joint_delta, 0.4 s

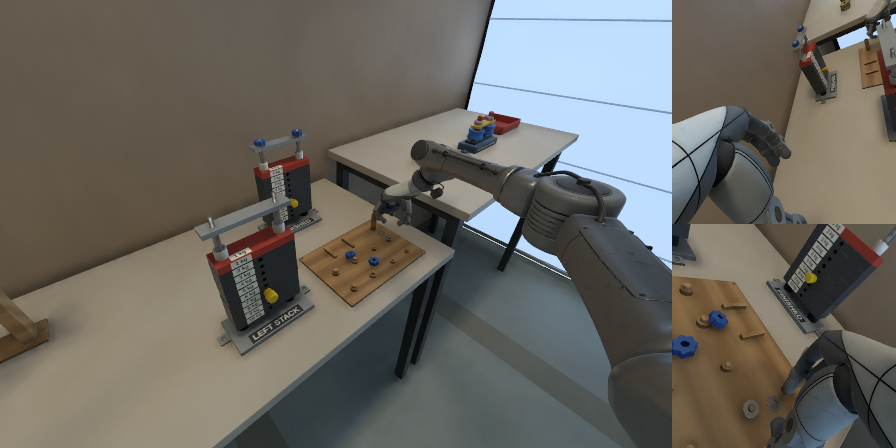R joints 73 49 -70 51 117 -59 -53, 804 -316 59, 0 0 -100, 50 87 0, 17, tips 16 27 122, 18 74 124, 7 47 81, -11 43 72. L joints 100 106 -76 119 110 -64 12, 536 418 372, -1 0 -100, -91 42 1, 62, tips 12 -12 134, 26 -90 135, 7 -90 135, -11 -43 71. Torso joints 617. Base. Head -11 36. Camera 142 -16 571, 79 -15 -59, -19 -98 0

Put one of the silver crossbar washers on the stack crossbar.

R494510496527497514513500t500500500i500500500m501500500r500500500 L500500500500500500500499t499500500i500500500m500499500r500500500 B500500500
